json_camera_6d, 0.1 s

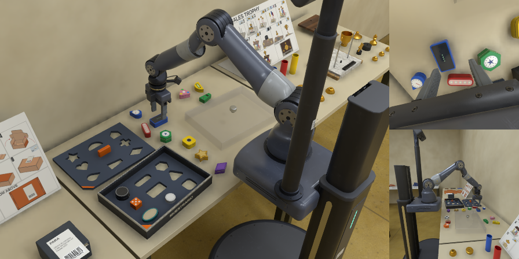R -145 -69 1854, -2 76 64, 64 51 -58, 57. Base. Camera 1232, 2 -76 -65
{"arm": {"position": [-0.145, -0.069, 1.854], "rotation": [0.768, -0.401, 0.499, 0.640, 0.505, -0.579], "gripper": 0.057}, "base": [0.000, 0.000, 0.000]}

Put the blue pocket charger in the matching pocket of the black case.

{"arm": {"position": [-0.150, -0.070, 1.884], "rotation": [0.757, -0.410, 0.509, 0.653, 0.504, -0.565], "gripper": 0.057}, "base": [0.000, 0.000, 0.000]}
